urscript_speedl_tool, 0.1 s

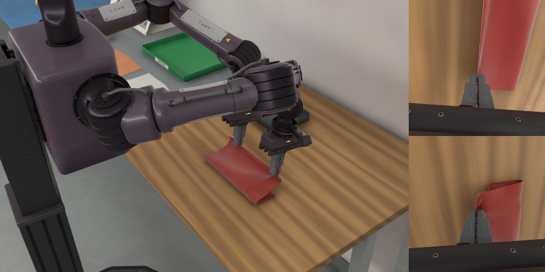R 151 856 1003, -15 98 -9, -82 -17 -55, 2. L 57 857 1144, -15 98 -10, -82 -18 -54, 2. Base. Camera 909, -3 59 81, 100 5 0

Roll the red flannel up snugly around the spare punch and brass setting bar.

speedl(in_tool([-0.005, -0.071, 0.080, 0.00, 0.00, 0.00]), a=5) # right
rq_move(253) # right
speedl(in_tool([0.005, -0.060, 0.079, 0.00, 0.00, 0.00]), a=5) # left
rq_move(255) # left
set_base([0.000, 0.000, 0.00])
